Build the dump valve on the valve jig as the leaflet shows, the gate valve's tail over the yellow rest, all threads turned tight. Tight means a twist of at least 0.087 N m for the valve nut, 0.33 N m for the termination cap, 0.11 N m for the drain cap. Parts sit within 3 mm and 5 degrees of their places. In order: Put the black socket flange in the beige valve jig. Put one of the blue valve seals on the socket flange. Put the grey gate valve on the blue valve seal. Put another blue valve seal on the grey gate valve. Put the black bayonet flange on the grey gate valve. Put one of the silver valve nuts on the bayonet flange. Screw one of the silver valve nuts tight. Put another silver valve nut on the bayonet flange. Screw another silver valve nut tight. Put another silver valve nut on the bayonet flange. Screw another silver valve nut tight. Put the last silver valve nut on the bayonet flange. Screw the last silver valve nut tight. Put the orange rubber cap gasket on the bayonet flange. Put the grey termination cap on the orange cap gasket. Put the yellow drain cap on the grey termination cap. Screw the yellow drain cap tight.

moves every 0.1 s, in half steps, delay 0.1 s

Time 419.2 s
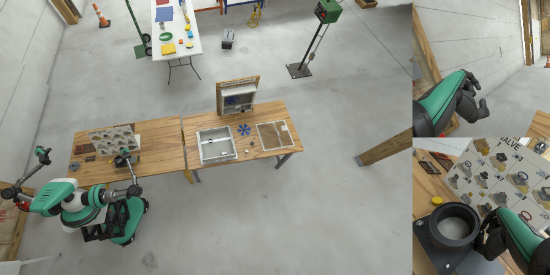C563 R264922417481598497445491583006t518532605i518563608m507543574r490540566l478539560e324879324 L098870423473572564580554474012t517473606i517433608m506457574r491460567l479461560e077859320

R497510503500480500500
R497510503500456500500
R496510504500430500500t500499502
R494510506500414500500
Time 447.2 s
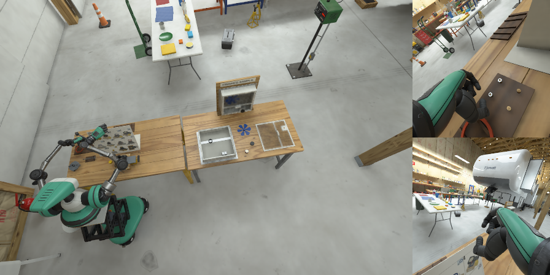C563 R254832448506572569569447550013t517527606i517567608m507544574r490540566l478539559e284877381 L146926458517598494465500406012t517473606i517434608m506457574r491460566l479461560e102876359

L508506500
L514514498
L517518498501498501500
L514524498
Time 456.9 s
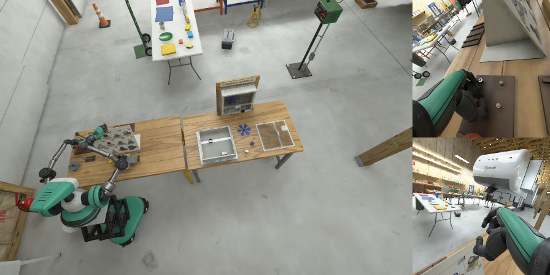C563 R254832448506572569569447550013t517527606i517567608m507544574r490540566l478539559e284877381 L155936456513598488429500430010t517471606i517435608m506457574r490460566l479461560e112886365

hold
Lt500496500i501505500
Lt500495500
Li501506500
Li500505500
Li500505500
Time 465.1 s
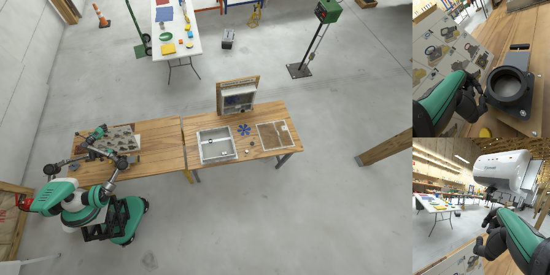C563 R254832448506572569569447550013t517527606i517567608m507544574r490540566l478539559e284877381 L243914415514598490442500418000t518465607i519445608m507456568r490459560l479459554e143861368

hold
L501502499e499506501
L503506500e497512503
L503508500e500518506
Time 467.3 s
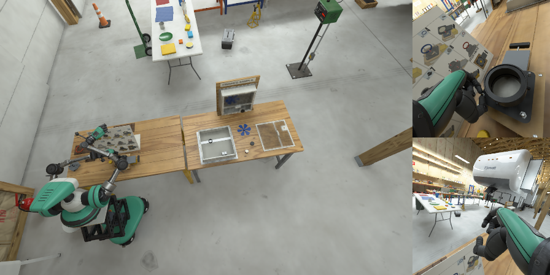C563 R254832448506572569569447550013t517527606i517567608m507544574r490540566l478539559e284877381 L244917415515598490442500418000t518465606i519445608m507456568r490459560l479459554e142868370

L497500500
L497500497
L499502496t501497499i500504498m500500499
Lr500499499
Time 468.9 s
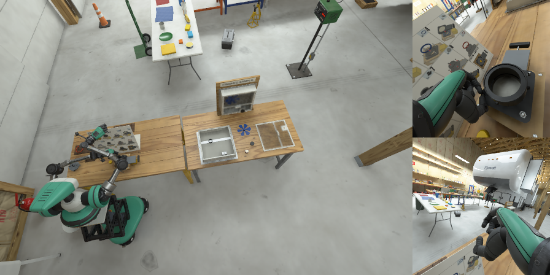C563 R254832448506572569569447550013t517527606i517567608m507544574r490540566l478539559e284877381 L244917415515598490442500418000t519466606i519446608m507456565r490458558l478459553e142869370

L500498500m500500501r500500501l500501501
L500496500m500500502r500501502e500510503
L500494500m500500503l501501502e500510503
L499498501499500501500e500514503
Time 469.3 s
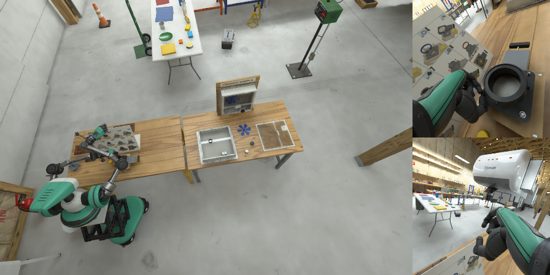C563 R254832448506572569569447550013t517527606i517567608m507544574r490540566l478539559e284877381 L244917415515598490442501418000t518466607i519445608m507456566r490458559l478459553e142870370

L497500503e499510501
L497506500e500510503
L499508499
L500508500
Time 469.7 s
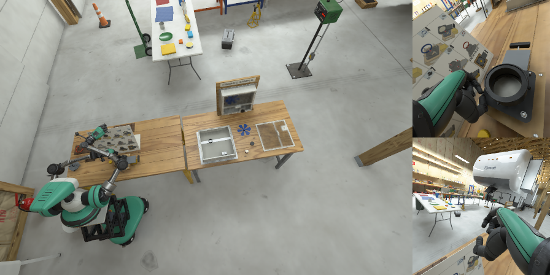C563 R254832448506572569569447550013t517527606i517567608m507544574r490540566l478539559e284877381 L243917415514598490442500418000t518465607i519445608m507456567r490458560l479460554e142871371

L500500500
Lr500500501
hold
Lt500497498
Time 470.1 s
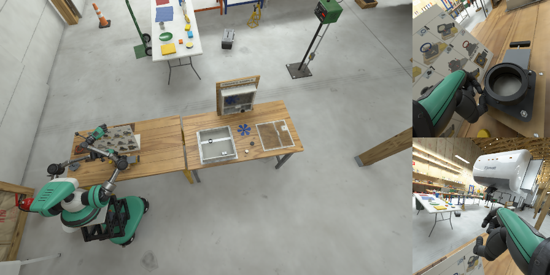C563 R254832448506572569569447550013t517527606i517567608m507544574r490540566l478539559e284877381 L243918415514598490442500418000t518465606i519445608m507456567r490458560l479460554e142872371

hold
hold
hold
L503500500
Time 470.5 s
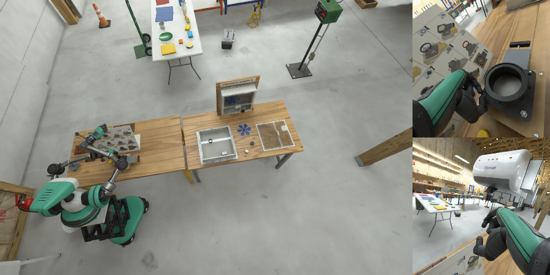C563 R254832448506572569569447550013t517527606i517567608m507544574r490540566l478539559e284877381 L243918415514598490442500418000t518465606i519445608m507456567r490458560l479460554e142872371

L501500501
hold
L500502503
L499502501t500496498i500503498r500500499
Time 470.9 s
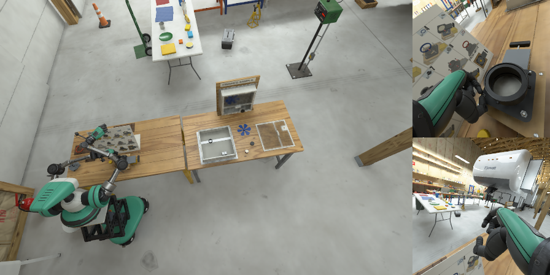C563 R254832448506572569569447550013t517527606i517567608m507544574r490540566l478539559e284877381 L243918415514598490442500418000t518466606i519445608m507456567r490458560l479460554e142872371

L497502500m500500499l500500499
L499500499r500500498
L502500496t500497499i500502499r500500499
hold
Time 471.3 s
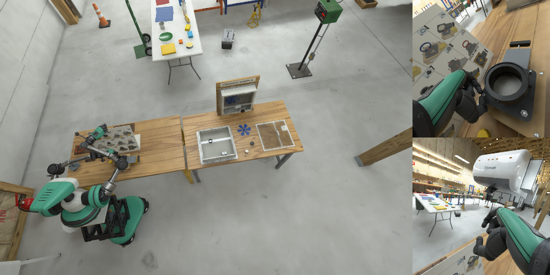C563 R254832448506572569569447550013t517527606i517567608m507544574r490540566l478539559e284877381 L243918415514598490442500418000t518465606i519445608m507456567r490458559l479460554e141872371

L504502496m500500501r500500501l500500501
L504502499
L504502502
hold
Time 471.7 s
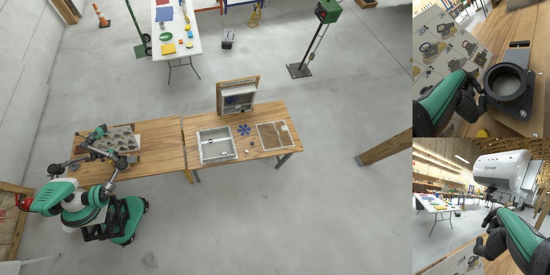C563 R254832448506572569569447550013t517527606i517567608m507544574r490540566l478539559e284877381 L243918415514598490442500418000t517465606i519445608m507456567r490458560l478460554e142872371

L500500503t501496498i501503498
Lt501495498i501504498m500500499r500500499l500500499
L500500500m500500498r500499498
Lm500500497l500499498
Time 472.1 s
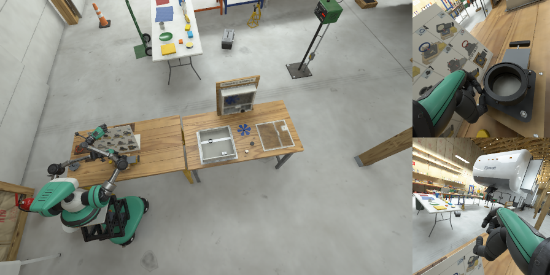C563 R254832448506572569569447550013t517527606i517567608m507544574r490540566l478539559e284877381 L243918415514598490442500418000t518466607i519445608m507456567r490458560l478460554e142872371

L500500500r499499498
Lt501497498i500502499
Lm500500501r500501501l501500501
Lt501497499i500501499
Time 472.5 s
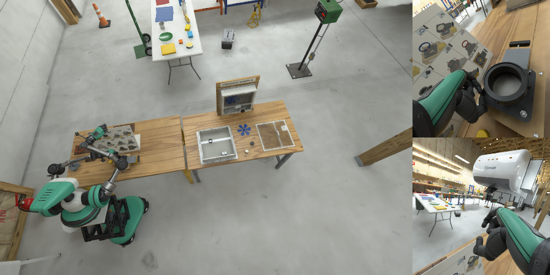C563 R254832448506572569569447550013t517527606i517567608m507544574r490540566l478539559e284877381 L243918415514598490442500418000t518466607i519446608m507456564r490457558l478459552e142872371

L500498500t500499500r500500501l500500501
Lt500501500i500499500m500500499r500499499l499500499
Lt500502500
L500498500t500503500i500497500l500500499
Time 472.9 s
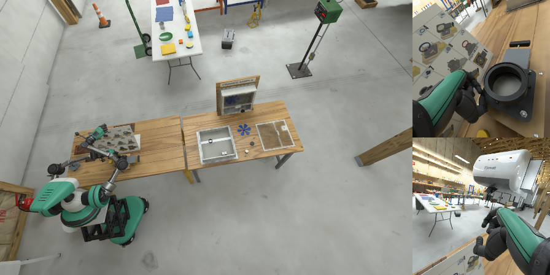C563 R254832448506572569569447550013t517527606i517567608m507544574r490540566l478539559e284877381 L243918415514598490442500418000t518466607i519446608m507456565r490458559l478459553e142872371

Lt500504500i500494500m500500502r500501501l501500501
Lt500501500m500501506r500502503
Lt499499500i499496500m499500506r500501503l501502503
Lm499500506l501502504
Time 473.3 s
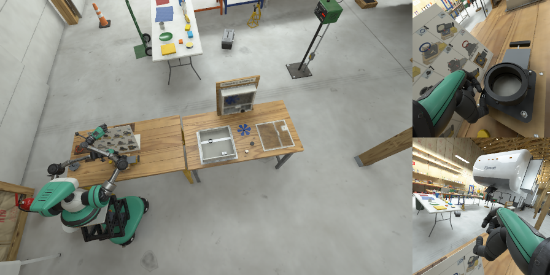C563 R254832448506572569569447550013t517527606i517567608m507544574r490540566l478539559e284877381 L243918415514598490442500418006t518470607i519440608m507456567r490458559l478459553e142872371

Lt500498500m499500504r500500502l500501502
Lm500500502r500500502l500500502
L500500497m500500502r500500502l500500502
L498504486504500499500r500500502
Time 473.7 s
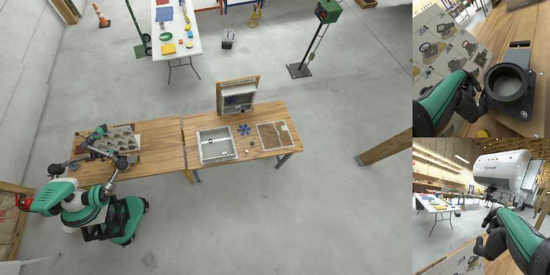C563 R254832448506572569569447550013t517527606i517567608m507544574r490540566l478539559e284877381 L243918415514598490442500418005t517467607i518438608m506457572r490459562l478461556e142872371

L498508474507498496500r500500502l500500502
L503506477r500500502
L509502489l501500502
L513502502r500501501l501500501
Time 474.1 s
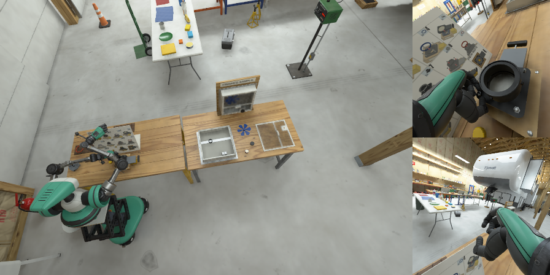C563 R254832448506572569569447550013t517527606i517567608m507544574r490540566l478539559e284877381 L243919412516598493443503418005t518467607i518436609m506457574r490459564l478461559e139872371

L514500512r500501501
L514498514
L511498517
L502500514m500500501
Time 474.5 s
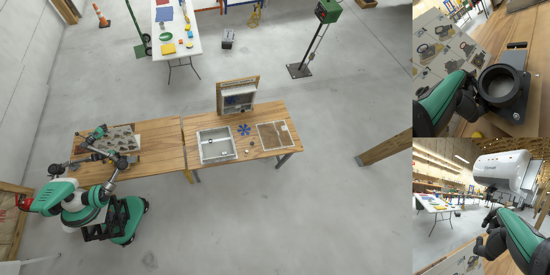C563 R254832448506572569569447550013t517527606i517567608m507544574r490540566l478539559e284877381 L246920414516599493443503418004t518467607i518438608m506457574r490460566l479461560e143872371

L493500510
L486498508
L486500508
L486502511t497500499
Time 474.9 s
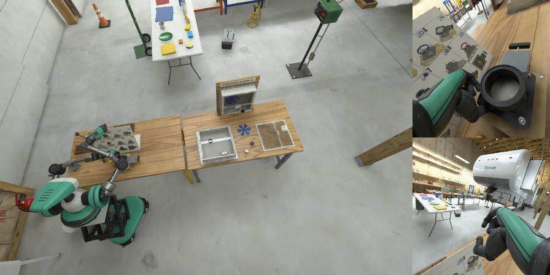C563 R254832447506572569569447549013t517527606i517567608m507544574r490540566l478539559e284877381 L246919416516598493443503418005t520467607i518438608m506457574r490460566l479461560e143873371

L484502515500500500500t496500499
L480502516t494500499
L476502515
L472502508
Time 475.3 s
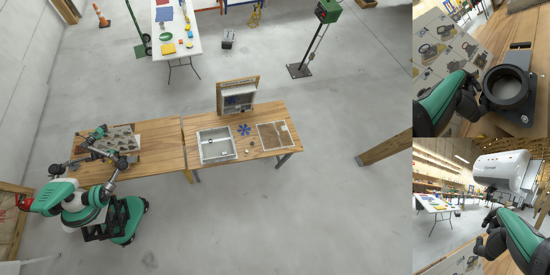C563 R255832447506572569569447549013t517527606i517567608m507544574r490540566l478539559e284877381 L245919416516598493442503418005t524468607i518438608m506457574r490460566l479461560e142874371

L470502501e476492498
L476502492t491497498
L489500483t499499500
L500498483t501500500
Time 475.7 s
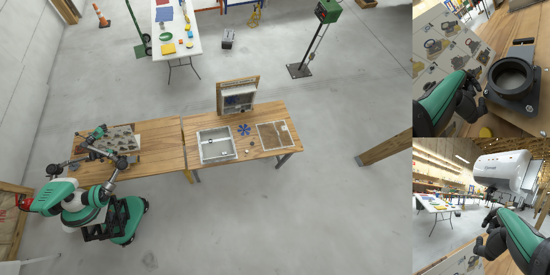C563 R253832448506572569568447550013t517527606i517567608m507544574r490540566l478539559e283877382 L239920416516598493443503418004t515467606i518438608m506457574r490460566l479461560e136872371

L509498489t503500501
L512500492
L514500492
L516500488
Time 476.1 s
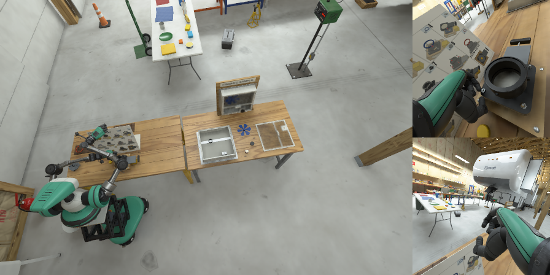C563 R254832448506572569569447550013t517527606i517567608m507544574r490540566l478539559e284877381 L240920414516598493443503418005t517467607i518438608m506457574r490460566l479461560e137872371

L516500485i500502499
L514500486i501503499
L513500490
L513500502i501504499
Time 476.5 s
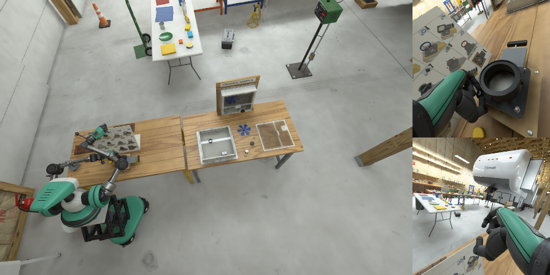C563 R254832448506572569569447549013t517527606i517567608m507544574r490540566l478539559e284877381 L244920412516598493443503418005t517467607i518437608m506457575r490460566l479461560e139872371

L512498513i500501500
L514500517i499500500
L511500517i499499500
L503500511
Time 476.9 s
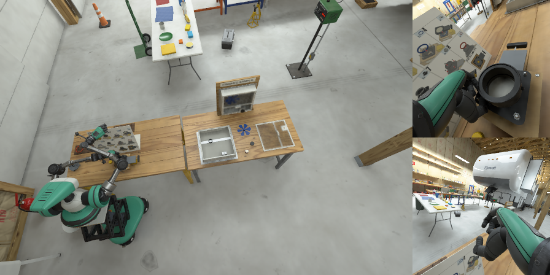C563 R254832448506572569569447550013t517527606i517567608m507544574r490540566l478539559e284877381 L246920414516598493443503418003t517467607i518440608m506457575r490460566l479461560e144873371

L493498510
L487498510t500500499
L484500510
L484502510
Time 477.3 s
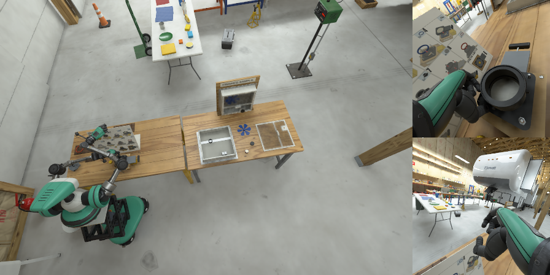C563 R254832447506572569569447549013t517527606i517567608m507544574r490540566l478539559e284877381 L246919416516598493443503418004t519467607i518439608m506457575r490460566l479461560e143873371

L483502514t496500500
L478502515t494500500
L476502515
L472502508e479494498
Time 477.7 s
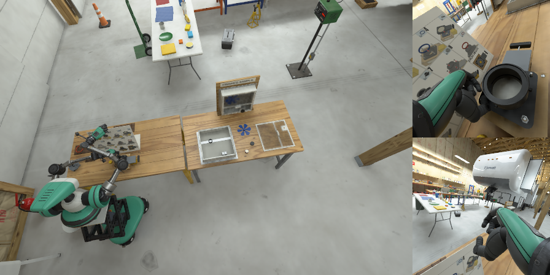C563 R255832447506572569569447549013t517527606i517567608m507544574r490540566l478539559e284877381 L245919416516598493442503418004t524467607i518439608m506457575r490460566l479461560e142874371

L470502501t491501499
L469502496t490501499
L482500487t494500499
L499498484t500499500
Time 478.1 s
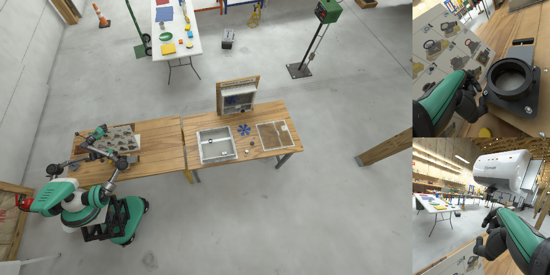C563 R254832448506572569568447550013t517527606i517567608m507544574r490540566l478539559e284877381 L240920416516599493443503418004t516467606i518439608m506457575r490460566l479461560e137873371

L510498488t502500500
L514500489
L513500490
L517500486
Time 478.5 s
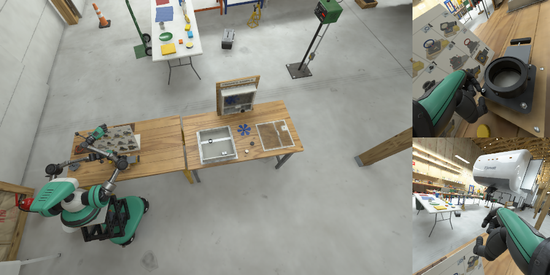C563 R254832448506572569569447550013t517527606i517567608m507544574r490540566l478539559e284877381 L240920414516599493443503418004t517467606i518439608m506457575r490460566l479461560e137872371

L517500483
L514500486
L513500490i500503499
L513500502
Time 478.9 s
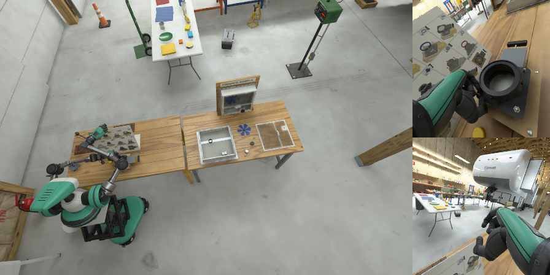C563 R255832448506572569569447549013t517527606i517567608m507544574r490540566l478539559e284877381 L244920412516598493443503418005t517467606i518437609m506457575r490460566l479461560e139872371

L512500513
L514500517
L511500517
L503498511
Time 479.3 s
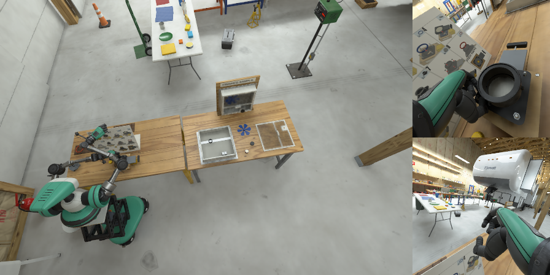C563 R254832448506572569569447550013t517527606i517567608m507544574r490540566l478539559e284877381 L246920414516598493443503418004t517467606i518439608m506457574r490460566l479461560e143873371

L494500508
L487500510
L484500510
Lt498499501
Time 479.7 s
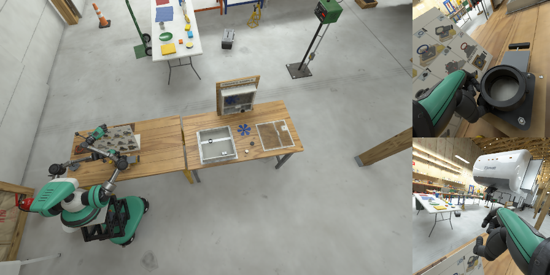C563 R254832447506572569569447549013t517527606i517567608m507544574r490540566l478539559e284877381 L246919416516598493442503418005t519468606i518439608m506457574r490460566l479461560e143873371

Lt496500501
Lt495500501
Lt494500500
L493504507
L488504511t493500500
L483504514t492500500
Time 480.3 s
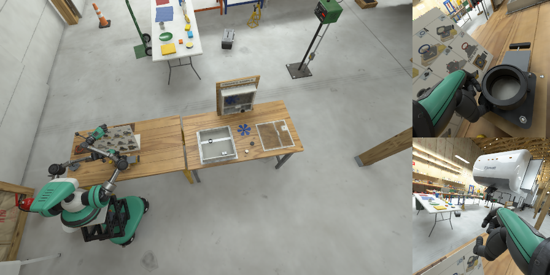C563 R255832447506572569569447549013t517527606i517567608m507544574r490540566l478539559e284877381 L246919416516598493442503418004t521467607i518439608m506457574r490460566l479461560e142874371

L477504516t492500499e486498500
L474506516t490500499e482496498
L470504512
L467504503t488501499
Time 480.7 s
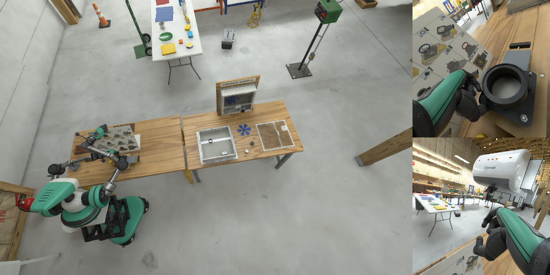C563 R255832447506572569569447549013t517527606i517567608m507544574r490540566l478539559e284877381 L245919416516598493442503419003t523466607i518439608m506457574r490460566l479461560e141873371

L466504499t487502499
L476502492
L498500486t503500500
L510498488t506500501
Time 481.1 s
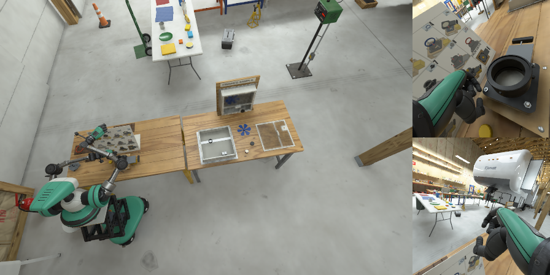C563 R253832448506572569568447550013t517527606i517567608m507544574r490540566l478539559e283877382 L239920415516598493443503418004t511467606i518439608m506457574r490460566l479461560e136873371

L514498489t506500501
L512498492
L516500488i500501500
L516500485
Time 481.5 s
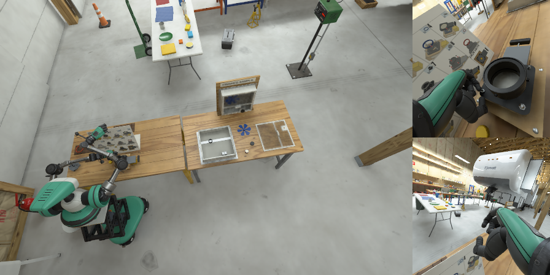C563 R254832448506572569569447550013t517527606i517567608m507544574r490540566l478539559e284877381 L241920414516598493443503418005t517467607i518437608m506457575r490460566l479461560e137872371

L516500485
L514500489i501503499
L513500502
L512500513
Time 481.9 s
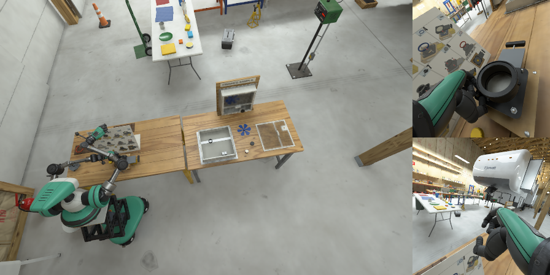C563 R254832448506572569569447549013t517527606i517567608m507544574r490540566l478539559e284877381 L245920412516598493443503418004t517467607i518439608m506457574r490460566l479461560e140872371

L512500516i499500500
L510500516
L502498514
L494500508
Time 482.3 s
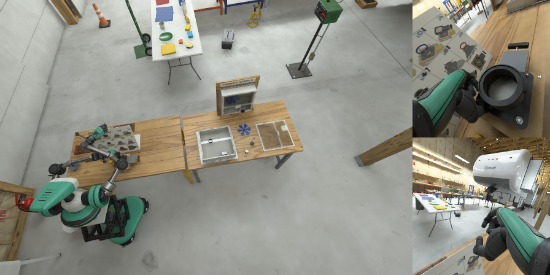C563 R254832448506572569569447550013t517527606i517567608m507544574r490540566l478539559e284877381 L247920415516598493443503418004t517467607i518439608m506457574r490460566l479461560e143873371

L488500508
L484500510t499499499
L484502512
L483502514
